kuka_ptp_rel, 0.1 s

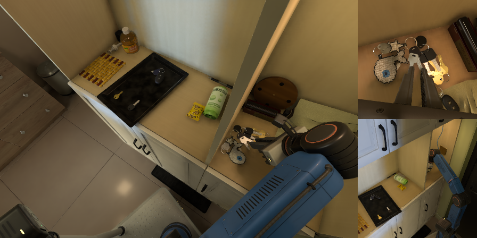R joints 2 -4 81 23 95 100, 777 21 44, 12 39 -91, 99 -15 6, 15. Camera 453 26 636, 27 38 -88, 76 -64 -5

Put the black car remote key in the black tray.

PTP_REL {A1 -0.70, A2 0.91, A3 -1.77, A4 -2.40, A5 1.17, A6 -2.74}
GRIP(41.7)
